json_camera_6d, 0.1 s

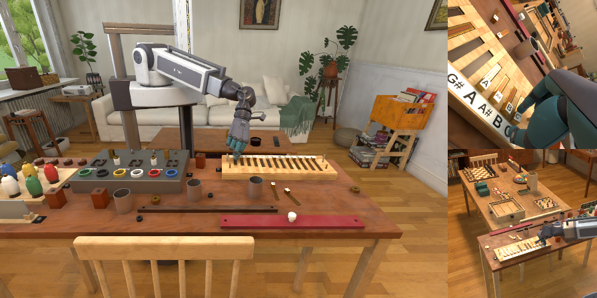R 46 24 821, -30 87 39, 2 41 -91, 8, tips 13 27 122, 16 63 122, 6 36 86, -8 31 78, -18 32 70. Base. Camera 426, 2 -90 -44
{"arm": {"position": [0.046, 0.024, 0.821], "rotation": [0.955, 0.263, 0.139, 0.019, 0.411, -0.912], "gripper": 0.008, "thumb": [0.013, 0.027, 0.122], "index": [0.016, 0.063, 0.122], "middle": [0.006, 0.036, 0.086], "ring": [-0.008, 0.031, 0.078], "little": [-0.018, 0.032, 0.070]}, "base": [0.000, 0.000, 0.000]}

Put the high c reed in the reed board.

{"arm": {"position": [0.046, 0.026, 0.821], "rotation": [0.955, 0.264, 0.138, 0.020, 0.406, -0.914], "gripper": 0.003, "thumb": [0.015, 0.033, 0.122], "index": [0.016, 0.064, 0.123], "middle": [0.006, 0.036, 0.086], "ring": [-0.008, 0.031, 0.078], "little": [-0.018, 0.032, 0.070]}, "base": [0.000, 0.000, 0.000]}
